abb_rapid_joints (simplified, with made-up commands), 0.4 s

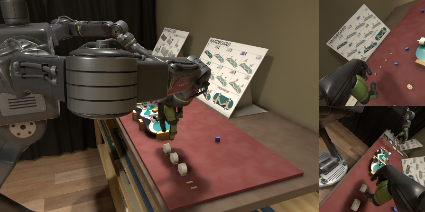R joints 105 67 -113 111 126 -59 -62, 383 -222 84, -1 0 -100, -5 100 0, 22, tips 15 21 124, 15 73 125, 7 43 74, -10 41 66, -22 39 60. L joints 107 76 -105 115 81 -55 23, 470 304 131, 0 0 -100, -94 34 0, 13, tips 18 -27 106, 18 -67 108, 6 -44 74, -10 -40 66, -21 -39 59. Torso joints 401. Base. Camera 136 -851 425, 31 88 -36, 94 -34 -1
T_ROB_R: MoveAbsJ [105.3,67.2,-112.6,110.8,125.6,-59.3,-62.5], v10, fine, tool0;
T_ROB_R: g_MoveTo 22.0;
T_ROB_R: Set_thumb [14.9,21.1,124.0];
T_ROB_R: Set_index [15.0,73.1,125.3];
T_ROB_R: Set_middle [6.7,43.0,73.8];
T_ROB_R: Set_ring [-10.0,40.5,66.0];
T_ROB_R: Set_little [-21.6,39.3,59.9];
T_ROB_L: MoveAbsJ [107.4,75.6,-104.7,114.9,81.0,-55.3,23.3], v10, fine, tool0;
T_ROB_L: g_MoveTo 12.9;
T_ROB_L: Set_thumb [17.7,-27.2,106.5];
T_ROB_L: Set_index [17.7,-66.8,108.2];
T_ROB_L: Set_middle [6.4,-43.5,74.1];
T_ROB_L: Set_ring [-9.7,-40.1,65.9];
T_ROB_L: Set_little [-21.5,-38.6,59.5];
Set_torso [401.5];
Set_base [0.0,0.0,0.0];

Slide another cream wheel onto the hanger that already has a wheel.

T_ROB_R: MoveAbsJ [103.4,67.2,-113.0,110.7,124.5,-57.8,-63.4], v40, fine, tool0;
T_ROB_R: g_MoveTo 22.1;
T_ROB_R: Set_thumb [15.0,21.6,124.0];
T_ROB_R: Set_index [15.0,72.3,125.3];
T_ROB_R: Set_middle [6.7,43.1,73.9];
T_ROB_R: Set_little [-21.3,38.9,59.6];
T_ROB_L: MoveAbsJ [107.4,75.7,-104.7,115.1,80.9,-55.4,23.4], v10, fine, tool0;
T_ROB_L: g_MoveTo 13.5;
T_ROB_L: Set_thumb [18.0,-27.0,106.5];
T_ROB_L: Set_index [18.2,-66.8,108.3];
T_ROB_L: Set_middle [6.5,-43.8,73.7];
T_ROB_L: Set_ring [-9.8,-40.1,65.8];
T_ROB_L: Set_little [-21.3,-38.6,59.5];
Set_base [0.1,0.0,0.0];
